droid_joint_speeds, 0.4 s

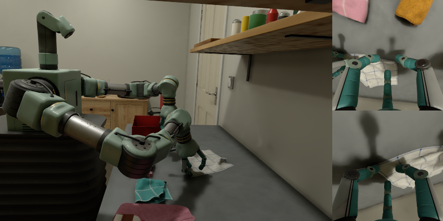R joints 68 23 -71 93 -153 96 164, 594 -43 26, 34 22 -91, 55 74 38, 42, tips 0 -29 146, 25 15 147, -25 15 147. L joints 83 30 -75 101 -141 126 155, 508 129 113, 5 -1 -100, -64 77 -4, 41, tips 0 29 147, 25 -14 147, -25 -14 147. Torso joints 302. Base. Camera 386 -898 443, 10 98 -20, 100 -9 4

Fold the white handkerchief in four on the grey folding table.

[-0.03, 0.16, 0.04, 0.13, 0.04, 0.00, -0.04, 0.69, 0.000, -0.002, 0.003, 0.000, 0.000, 0.000, 0.000, 0.000, 0.000, 0.00, 0.00, 0.00, 0.00, 0.00, 0.00, 0.00, 0.71, 0.000, 0.000, 0.000, 0.000, 0.000, 0.000, 0.000, 0.000, 0.000, 0.000, 0.000, 0.000, 0.000]
